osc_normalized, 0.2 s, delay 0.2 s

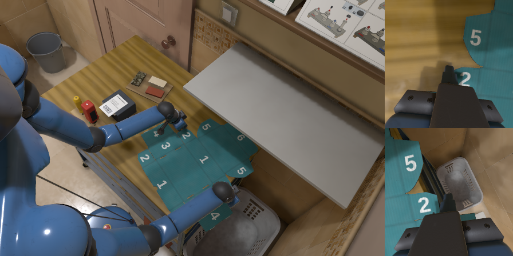R 642 -163 13, 44 2 -90, 5 -100 0, 0. L 623 249 17, 44 2 -90, 5 -100 0, 0. Base. Camera 212 -401 1241, 31 43 -85, 87 -49 7

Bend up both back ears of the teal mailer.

[-0.001, 0.044, 0.002, 0.000, 0.000, 0.009, 0.99, -0.005, -0.014, 0.004, 0.000, 0.000, 0.014, 0.99, 0.000, 0.000, 0.000]
